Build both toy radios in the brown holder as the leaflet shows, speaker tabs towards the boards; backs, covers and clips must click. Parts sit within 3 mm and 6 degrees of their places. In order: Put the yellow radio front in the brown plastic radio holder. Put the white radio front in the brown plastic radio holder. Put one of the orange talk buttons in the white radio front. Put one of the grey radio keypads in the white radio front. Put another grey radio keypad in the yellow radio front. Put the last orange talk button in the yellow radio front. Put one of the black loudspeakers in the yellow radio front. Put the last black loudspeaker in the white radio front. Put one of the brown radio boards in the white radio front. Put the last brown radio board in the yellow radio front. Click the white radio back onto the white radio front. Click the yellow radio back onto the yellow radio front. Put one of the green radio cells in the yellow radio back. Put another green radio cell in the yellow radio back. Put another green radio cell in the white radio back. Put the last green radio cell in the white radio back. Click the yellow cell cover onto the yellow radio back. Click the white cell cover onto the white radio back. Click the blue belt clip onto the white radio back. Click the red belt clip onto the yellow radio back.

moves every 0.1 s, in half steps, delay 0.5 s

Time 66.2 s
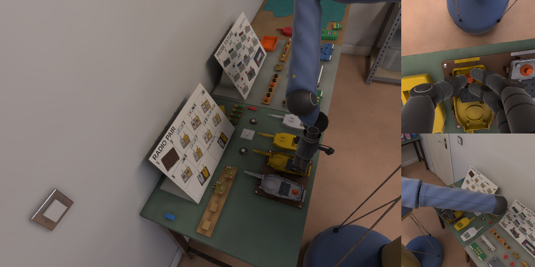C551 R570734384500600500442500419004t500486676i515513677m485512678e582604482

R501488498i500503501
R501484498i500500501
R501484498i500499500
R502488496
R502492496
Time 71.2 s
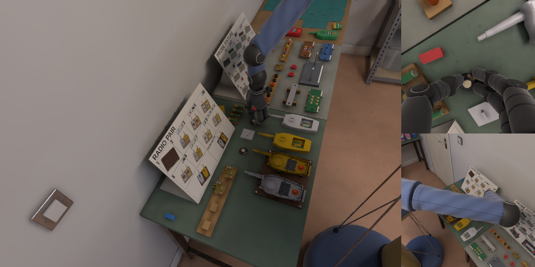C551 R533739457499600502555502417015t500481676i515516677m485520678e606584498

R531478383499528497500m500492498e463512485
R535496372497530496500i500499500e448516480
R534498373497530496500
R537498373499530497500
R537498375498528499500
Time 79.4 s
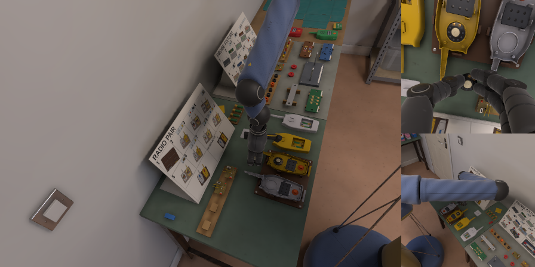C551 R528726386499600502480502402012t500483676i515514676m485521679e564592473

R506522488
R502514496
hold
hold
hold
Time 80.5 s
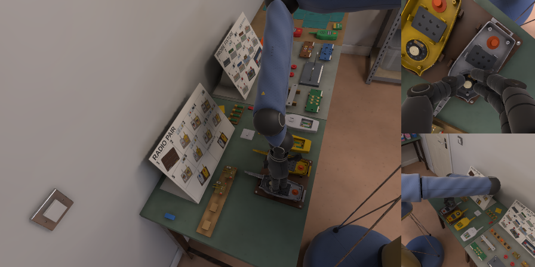C551 R539732366499600500509500400012t500483676i515514676m485521679e555601462

hold
Rt500503499i500502500m500494498
Rt500498500i500505501m500497499
Rt500495501i500507502m500499499
Rt500495501
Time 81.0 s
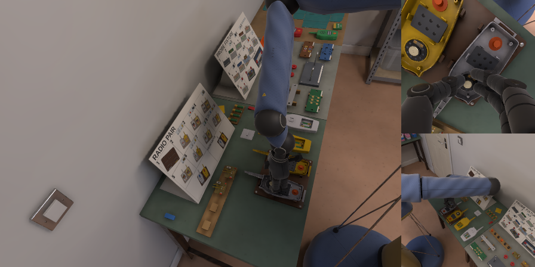C551 R539734367498600500511501401012t500483676i515514676m485521679e556602463

Rm500501500
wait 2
R492476498t500492500i500508500m500509500
R476456499503504499500t500489500i500511500m500511500
R437456496503514499500e475466487
R399472495503524499500m500505500e465470475
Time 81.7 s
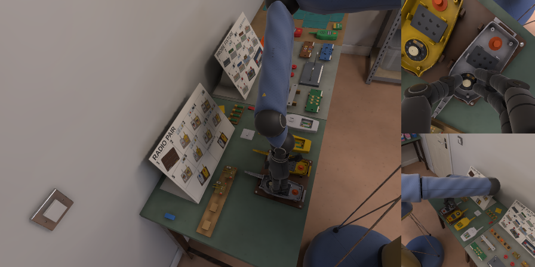C551 R539734367498600500511501401020t500478677i515520678m485520678e556602463

R370484494501534498500e460478464
R363492495502538496500
R368496495504538497500
R378498496503536499500
R396502496502528501500e468506457
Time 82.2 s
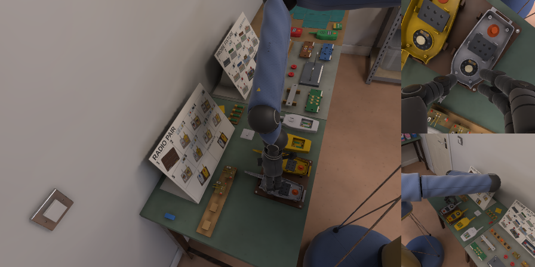C551 R530727367498600501504501400040t500468677i515530678m485530678e553597462

R419510496502518501500e473506461
R450516497502510501500
R479520498
R496512498501500503500
R501504498
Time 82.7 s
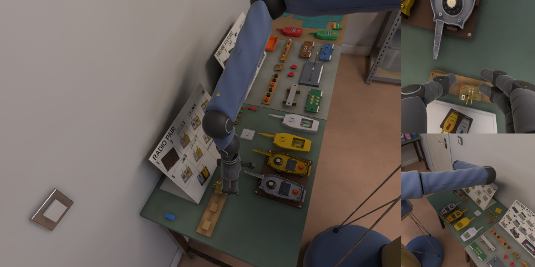C551 R494726366502600503470503405042t500467677i515531678m485532678e541595448

hold
hold
R502508496501500503500
R502518496
R501520498499500502500
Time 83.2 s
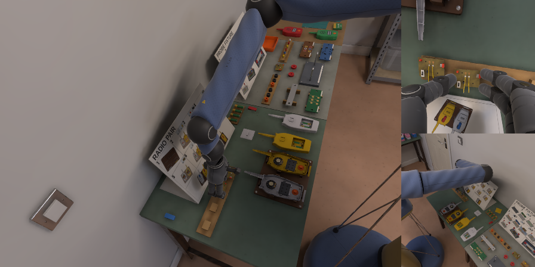C551 R487730366502600503466504406042t500467677i515531678m485532678e538597443

R501514498
R503508499
hold
hold
Rt500504500i500495500m500496500
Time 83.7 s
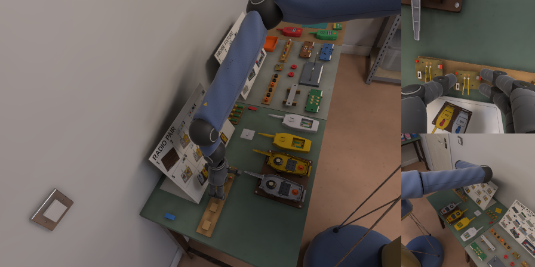C551 R487733365501600503466504406042t500467677i515531678m485532678e539599443

R501498498t500505500m500495500
Rt500505500i500494500m500495500
Rt500501500i500496500m500495500
Rt500503499i500498499m500499499
Rt500506498i500497499m500497499
R504496497
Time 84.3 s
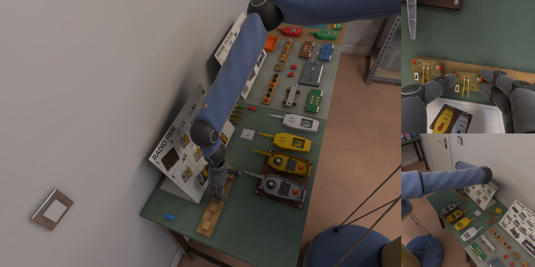C551 R487735366501600503466503406040t500468677i515530678m485531678e539600443

R508476497
R520456497
R556452493500502500500e516478531
R596464489500504500500e526488541
R625480486498506499500e535502545
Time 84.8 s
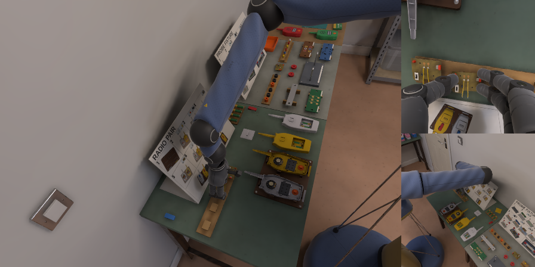C551 R487735366501600503466503406033t500471677i515526678m485527678e539600443

R635490487498506499500e539514543
R640496487498506499500e540518541
R636498485498506499500e538522535
R632500485498504499500e534522529
R620500486498504499500e531524523
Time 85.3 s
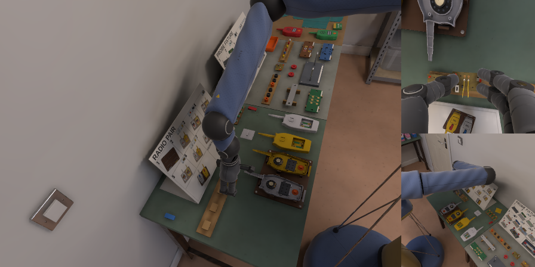C551 R504726364500600502463502407033t500471676i515526678m485527678e544596452

R601506487498504499500e526526516
R577516490e521528511
R547524493e515524506
R521522495
R506514497
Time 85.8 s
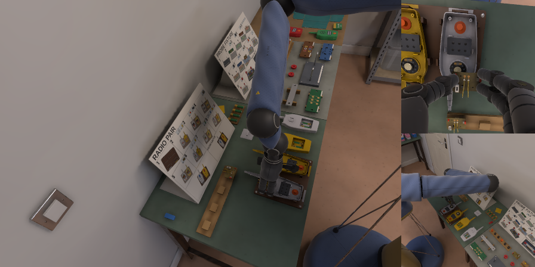C551 R539726361499600500459500409033t500471676i515526678m485527678e553602460

hold
R501498498
hold
hold
hold
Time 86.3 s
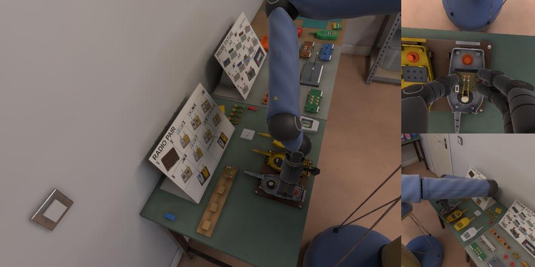C551 R550731360500600500458500409033t500471676i515526678m485527678e555607460

R502504496
R502508496502498501500
R502506496
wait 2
Rt500504499
Rt500503499i500498499m500499499
Rt500499500i500501500m500501500
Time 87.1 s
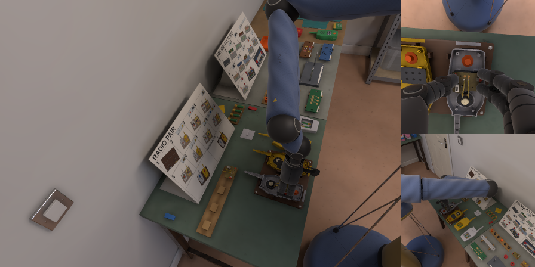C551 R550732359499600500459500409033t500471676i515526678m485527678e555608459

Rt500498500i500503500m500503500
Rt500497500i500504500
hold
Rt500499500
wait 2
R496480500t500499500i500501500m500502500
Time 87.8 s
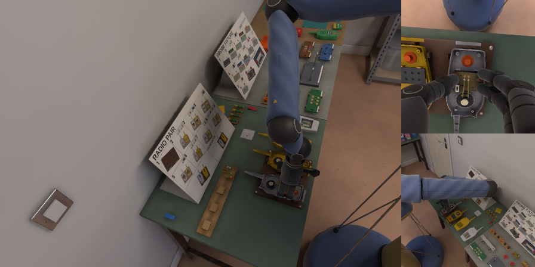C551 R550732359499600501459500409036t500470676i515528678m485529678e555608459

R486462506
R454460519
R424472533501498498500
R399484542504498497500e499462515
R390494547e495464509
R385498549503498499500e494472503
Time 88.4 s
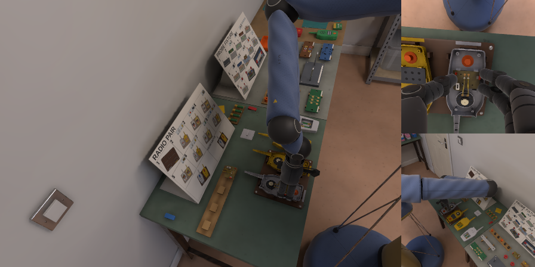C551 R549730360499600500459500409040t500468676i515531678m485531678e555606460

R388500550e495478502
R397500546503498499500e492484498
R406500542e488488492
R424506533502498501500e489496490
R442512524e491500491
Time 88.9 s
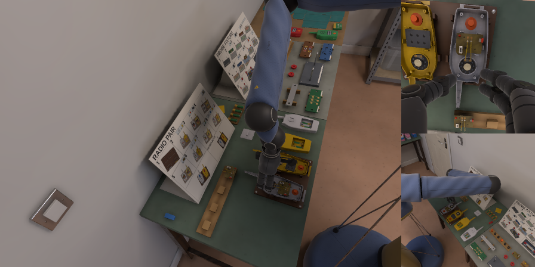C551 R526725370501600502460502408042t500467676i515531678m485532678e554597463

R467516512
R487518504
R500512500
hold
hold
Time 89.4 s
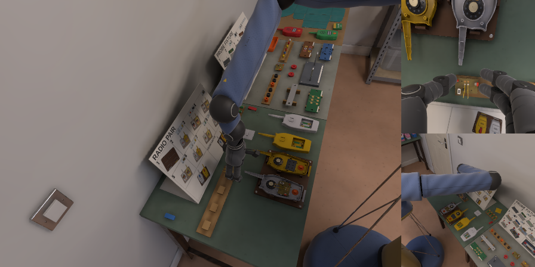C551 R503727381502600503462504408042t500467676i515531678m485532678e551594461

R501498498
hold
R501504498
R501514498
R501520498
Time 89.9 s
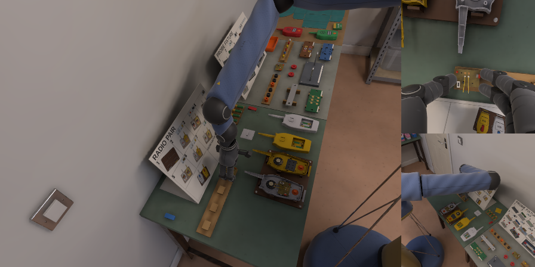C551 R499730383502600503462504408042t500467676i515531678m485532678e551595460

R501518498
R501512498
hold
hold
hold
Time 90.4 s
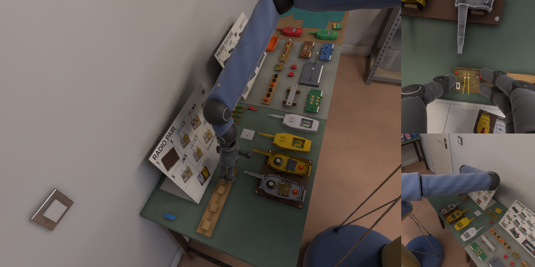C551 R498733383502600503462504408042t500467676i515531678m485532678e551596459

hold
hold
hold
R504498497
hold
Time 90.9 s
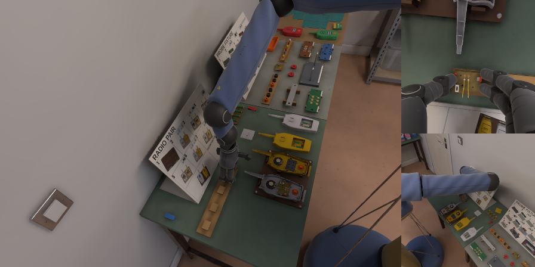C551 R498735383501600503462504408042t500467676i515531678m485532678e551598459

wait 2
Rt500505500i500495500m500496500
R503498499
Rt500505500i500495500m500496500
Rt500501500i500499500m500499500
Rt500504499i500498499m500497499
Rt500505498i500497499
R505486498
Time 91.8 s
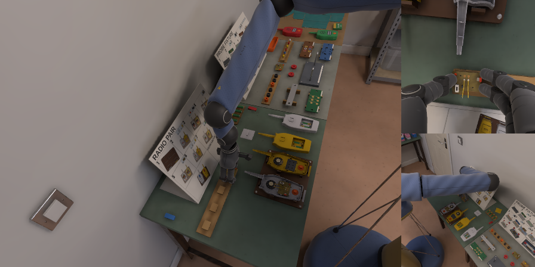C551 R499735383501600503462504408040t500468676i515530678m485531678e551598459

R510464498i500498499
R536452500m500498500
R578456502t500503499e534478543
R614470502499502502500e551486553
R631484504497502501500e563498557
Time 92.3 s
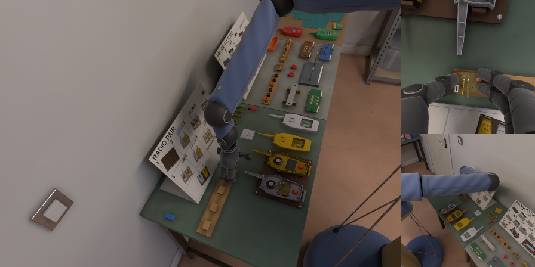C551 R499735383501600503462504408034t500471676i515527678m485529678e551598459

R639494505498502499500e568512555
R639498505498502499500e568514551
R633498504498504499500e567512548
R629500504498504499500e566512543
R614504502498502499500e562516537
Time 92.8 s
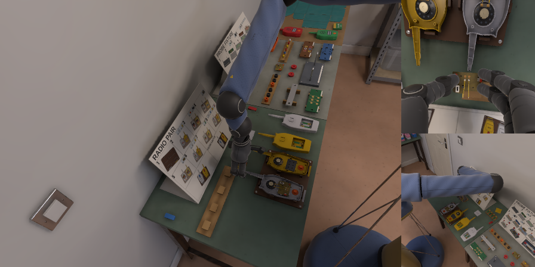C551 R516726384500600503461503408033t500472676i515527678m485528678e561594470

R589510501e552518529
R561518500e537518519
R531524500e522516509
R512520499499500497500e513510505
hold
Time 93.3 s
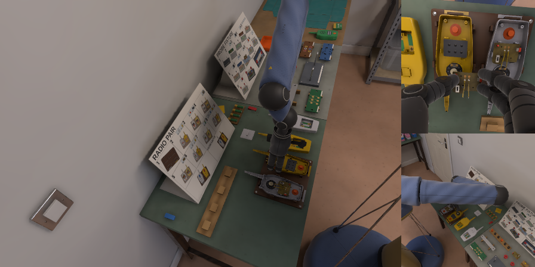C551 R551726386499600501459500409033t500472676i515527678m485528678e577597481

hold
hold
R502498496
hold
R500498496
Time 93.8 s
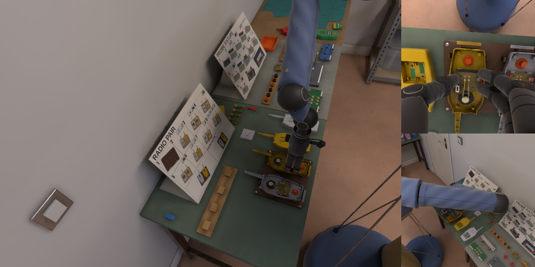C551 R562731386500600500459500409033t500472676i515527678m485528678e582601483

hold
hold
hold
R501504498501500503500
R503510499
R504508497501500503500
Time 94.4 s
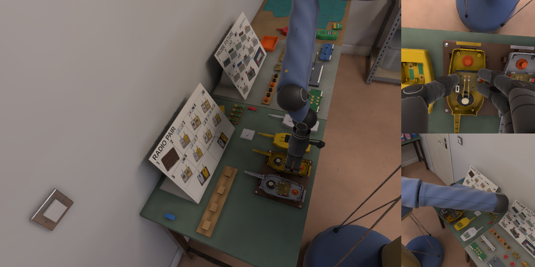C551 R562731386500600500459500409033t500472676i515527678m485528678e581601483

hold
hold
hold
hold
Rt500501500i500499500m500499500
Rt500497500i500502500m500501500
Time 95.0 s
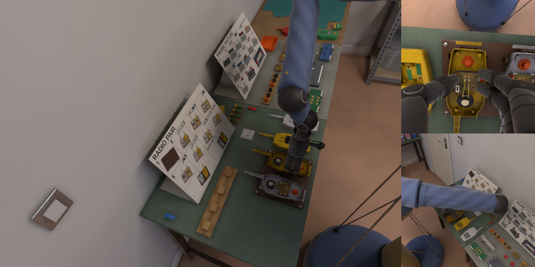C551 R562733386499600500459500409033t500472676i515527678m485528678e582602483

Ri500503500m500502500
Rt500496500
hold
Rt500499500
R504486502t500491500i500511500m500509500
R506468510t500483500i500522500m500517500
R514460534t500477500i500525500m500524500
R529466569t500481500i500519500m500520500e588456557
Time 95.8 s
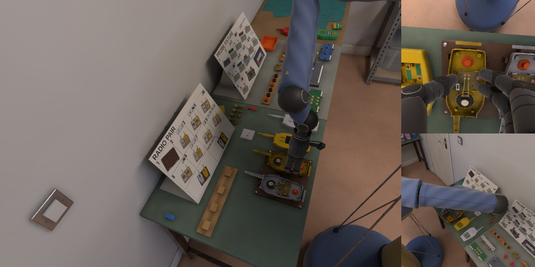C551 R562733386499600500459500409038t500469676i515529678m485530678e582602483

R541482600i500509500e626454570
R548492617498502499500e655454571
R548498621e660456560
R548500620500502500500e657456550
R546502616e644460534
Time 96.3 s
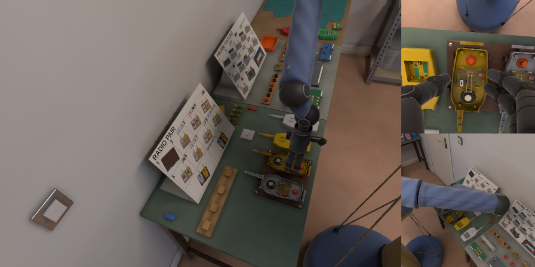C551 R564727391499600500459500409080t500448676i515552678m485549678e591596489

R544502611501502498500
R538506596
R533512576
R523518552
R513520527
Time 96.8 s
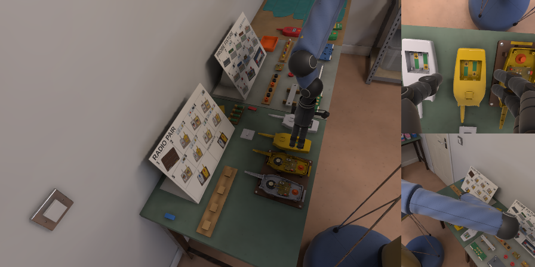C551 R576726422499600499458499409093t500441676i515557678m485557678e629585504

R504516509
hold
R501500498
hold
hold
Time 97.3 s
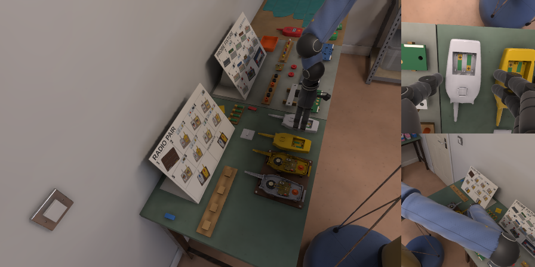C551 R584730443500600499457499410094t500441676i515557678m485557678e647581506

hold
hold
R499496497
hold
hold
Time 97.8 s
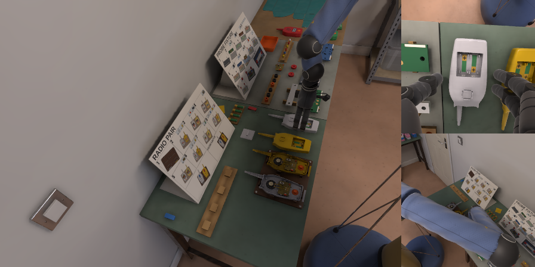C551 R585732443500600499457500410094t500441676i515557678m485557678e648582506

R501496498
hold
R501498498
R502508496502500501500
R502518496
R502526496
R504526497
R505520496
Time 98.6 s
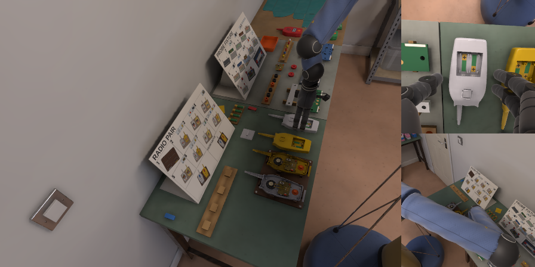C551 R584732444500600500457500410094t500441676i515557678m485557678e647582506

R502514496e496504500
R501506498e499498502
Re502498501
hold
hold
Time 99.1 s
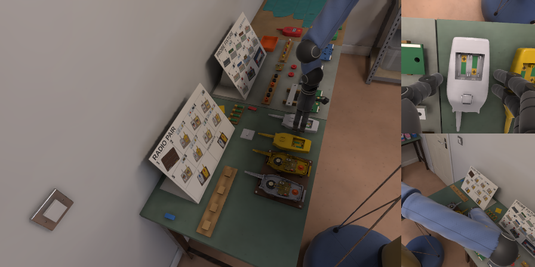C551 R585738443500600500457500410094t500441676i515557678m485557678e645585505

Rt500506500i500495500m500495500
hold
Rt500506500i500495500m500495500
Rt500505500i500495500m500495500
Rt500505500i500495500m500495500
Rt500500501i500495500m500499500
